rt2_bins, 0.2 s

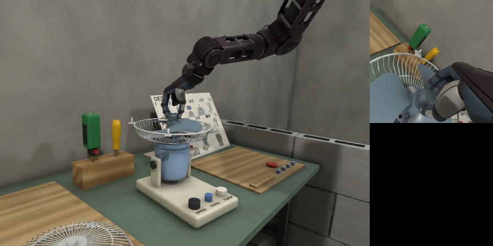R 442 -190 242, 0 0 -100, 99 -15 0, 22, tips 11 21 104, 20 56 105, 4 56 105, -8 35 48, -18 34 43. Base. Camera 92 446 363, 43 -88 -20, -89 -45 4

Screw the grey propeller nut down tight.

0 128 128 128 128 128 128 231 127 125 129 128 130 129 128 130 129 127 129 127 128 129 127 128 128 128
